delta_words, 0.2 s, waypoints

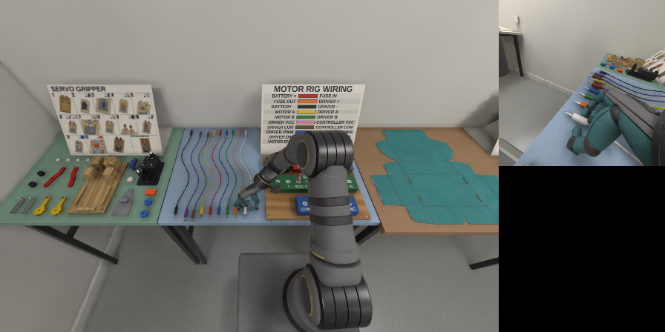R -8 699 331, 0 86 -51, -100 0 0, 12, tips 14 22 91, 14 57 92, 5 37 62. Base. Head 0 52. Camera 702, 0 79 62, 100 0 0

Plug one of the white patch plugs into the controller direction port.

R right 2 down 6 open 1t500500500i500500500m500500500 B500499500
